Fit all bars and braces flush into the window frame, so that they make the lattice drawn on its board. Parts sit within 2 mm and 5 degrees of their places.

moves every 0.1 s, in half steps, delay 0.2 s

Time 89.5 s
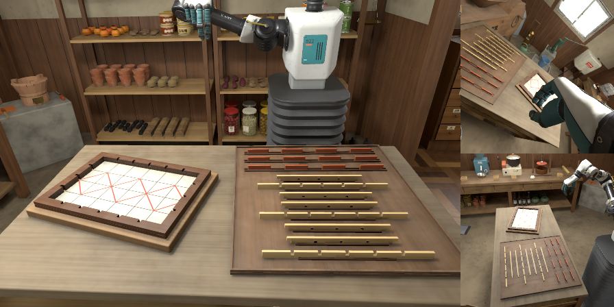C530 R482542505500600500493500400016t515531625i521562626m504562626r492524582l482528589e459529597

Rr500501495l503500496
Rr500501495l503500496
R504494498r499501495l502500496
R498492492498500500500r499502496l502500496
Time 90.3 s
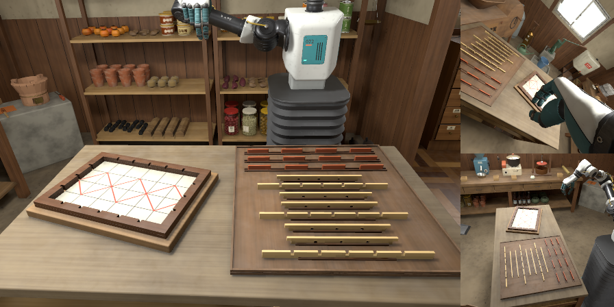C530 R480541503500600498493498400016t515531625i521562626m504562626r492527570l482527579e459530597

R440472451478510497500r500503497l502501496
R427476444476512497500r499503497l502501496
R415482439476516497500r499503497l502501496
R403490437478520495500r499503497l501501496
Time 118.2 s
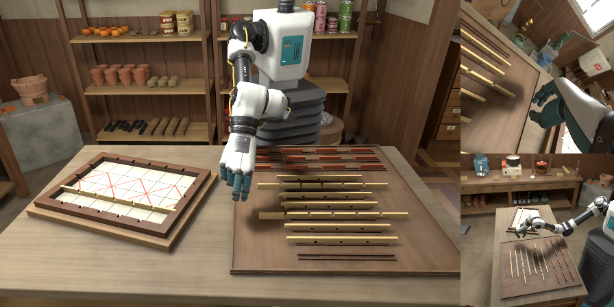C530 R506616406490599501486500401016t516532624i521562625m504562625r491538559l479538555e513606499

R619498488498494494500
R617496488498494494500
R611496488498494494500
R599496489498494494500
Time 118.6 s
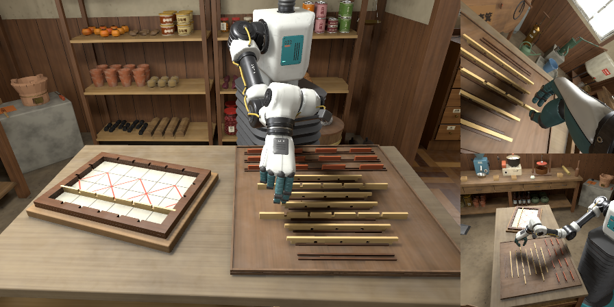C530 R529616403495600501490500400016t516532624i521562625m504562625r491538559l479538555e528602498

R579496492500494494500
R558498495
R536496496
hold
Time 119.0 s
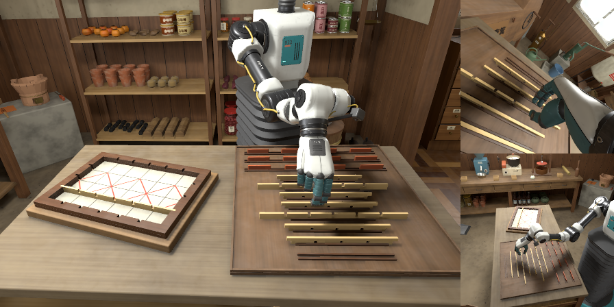C530 R549616401499600500494500400016t516532624i521562625m504562625r491538559l479538555e539596498

R506494502
hold
hold
R502510504
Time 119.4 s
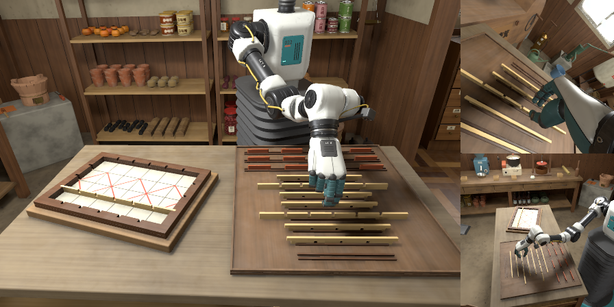C530 R553616400500600500495500400016t516532624i521562625m504562625r491538559l479538555e541594498

R502526502498498498500
R502542504
R500544502
R500540504
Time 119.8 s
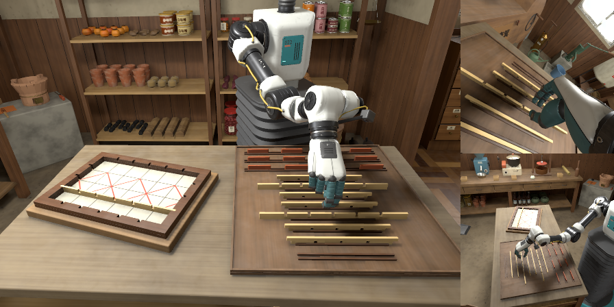C530 R553618400500600500495500400016t516532624i521562625m504562625r491538559l479538555e541595499

R500530502
R502516504
R502502502
hold
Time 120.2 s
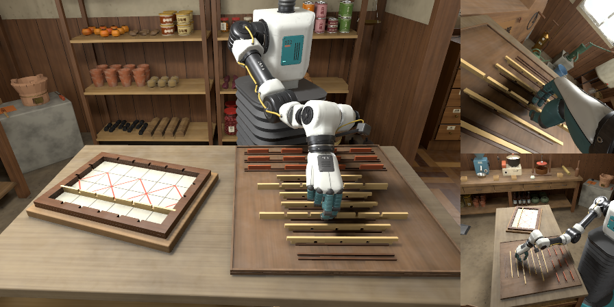C530 R553627400501600500496500400016t516532624i521562625m504562625r491538559l479538555e540599501

hold
Rt499506500i500496500m500495500
Rt500509499i501494499m500493498
Rt500510499i500494499m500493498
Rt501507499i500493498m501492497
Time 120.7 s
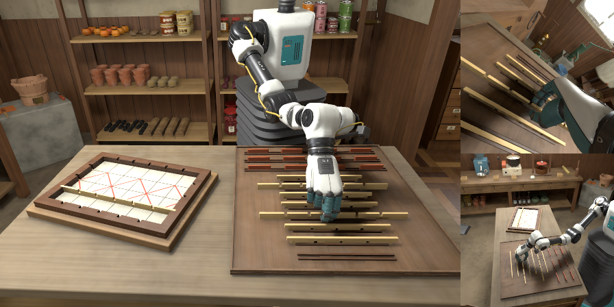C530 R553627400501600500495500400014t515533624i521561626m504561625r491538559l479538555e540599501

Rt501509499i499493498
Rt501511498i500493498m501492497
Rt501514496i500492497m500492495
Rt502519493i500491496m500491495
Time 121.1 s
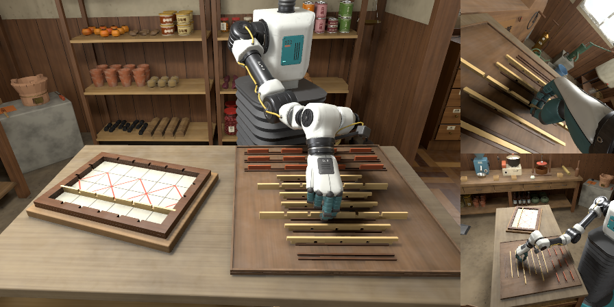C530 R553627400501600500496500400003t515538625i521555625m504555624r491538559l479538555e540599500

Ri499491496
Rt501519492i498491496
hold
hold
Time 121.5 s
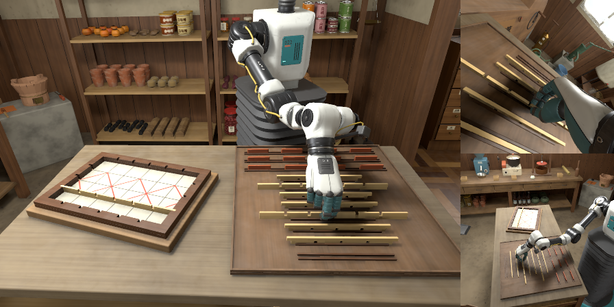C530 R553627400501600500496500400001t515539625i522555624m504555624r491538559l479538555e540599500

hold
R500480504
R498462504
R488438501500496500500
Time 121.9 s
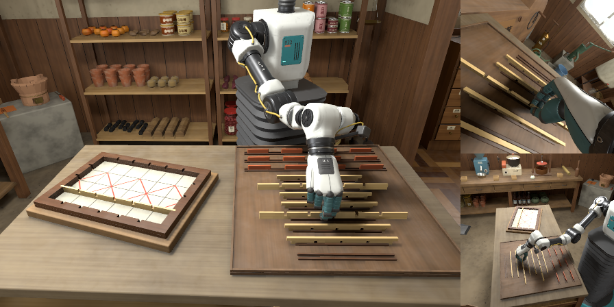C530 R553627400501600500496500400001t515539625i520555624m504555624r491538559l479538555e540599501

R470434496502492500500
R438448491504482500500
R414474490506474498500
R408490489504472498500
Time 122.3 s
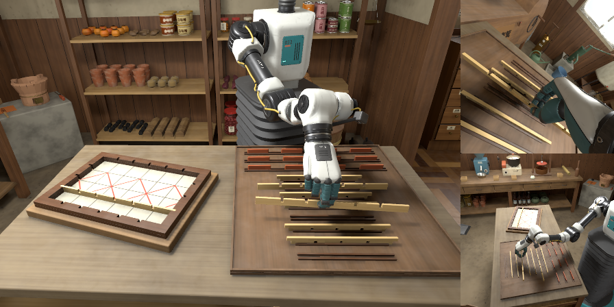C530 R550617399501600500499500400001t515539624i520555624m504554623r491538559l479538555e539596498

R420494490502476498500
R442494493502482500500
R460496498502488500500
R480496501
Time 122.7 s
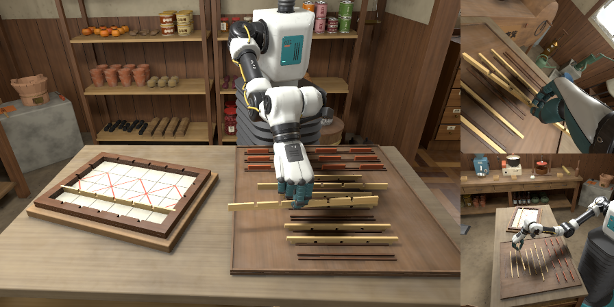C530 R533615397501600503516503401001t515539624i520555624m504554623r491538559l479538555e526595494

R492496502500498500500
R500496502
hold
hold
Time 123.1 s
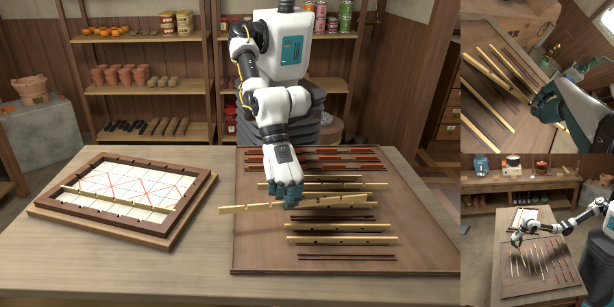C530 R529615396501600504520504402001t515539624i520555624m504554623r491538559l479538555e521594492

hold
B500500499
B500498492
B499494479
B498489463
B498486449
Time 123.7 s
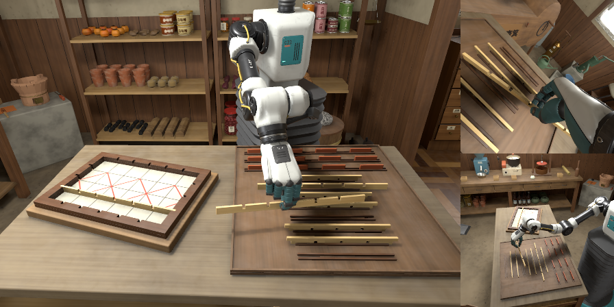C530 R527615397501600504519504402001t515539624i520555624m504554623r491538559l479538555e521594492

B497483437
B497480429
B496479425
B496479425
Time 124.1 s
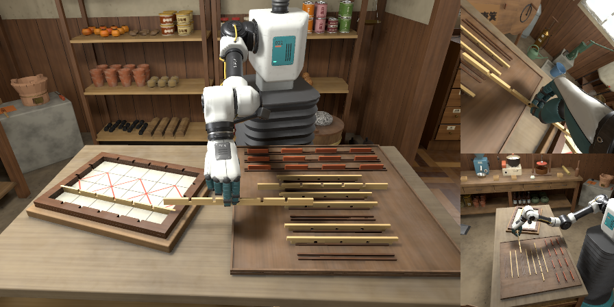C530 R491616402502600504503504400001t515539624i520555624m504554623r491538559l479538555e503594497

B496480428
B497482435
B497485444
B498489457
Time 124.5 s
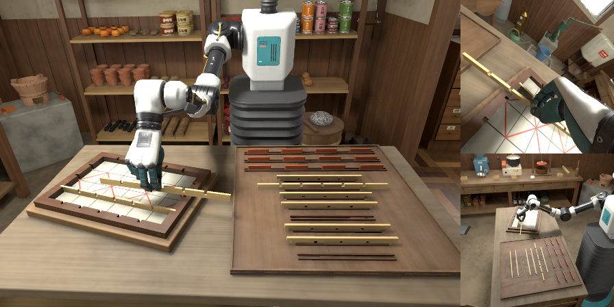C530 R446615419503600503482504402001t515539624i520555624m504554623r491538559l479538555e477594509

B499493473
B500497488
hold
hold
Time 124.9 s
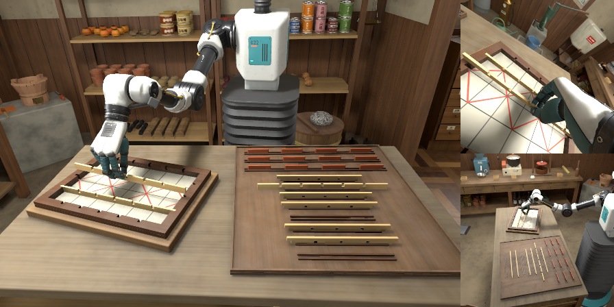C530 R424615432503600503472504404001t515539624i520555624m504554623r491538559l479538555e463594519

hold
hold
hold
R502500502502498498500
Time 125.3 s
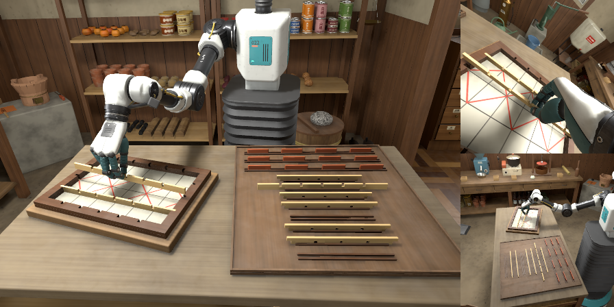C530 R424615431503600503472504404001t515539624i520555624m504554623r491538559l479538555e463594519

R500504500506496496500
R500506500508496494500
R498506500506496496500
R500506502
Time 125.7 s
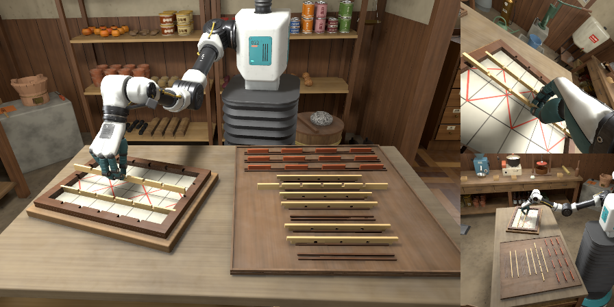C530 R424616431505600506473507404001t515539624i520555624m504554623r491538559l479538555e462593519

R500508502
R502508502500500500500
R502508502
R504508502
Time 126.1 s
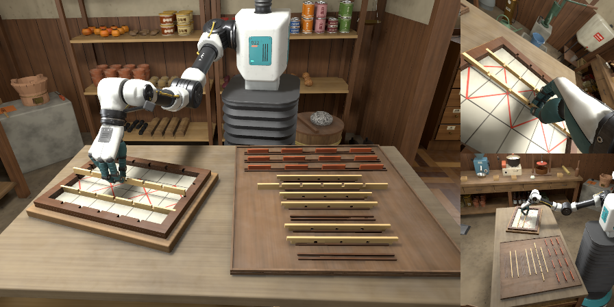C530 R423618431506600508475509404001t515539624i520555624m504554623r491538559l479538555e461591518

R504508502
R504508502
R502508502
R502508502
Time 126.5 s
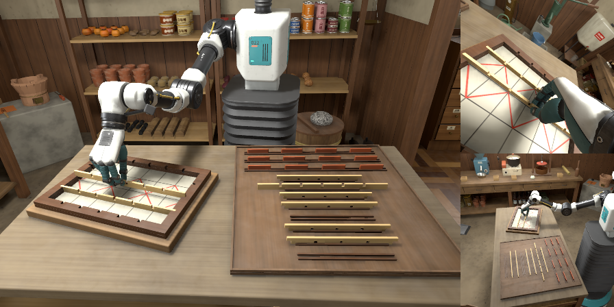C530 R424621431506600508475509404001t515539624i520555624m504554623r491538559l479538555e461592519

R502508502
R502506502
R504504502
hold
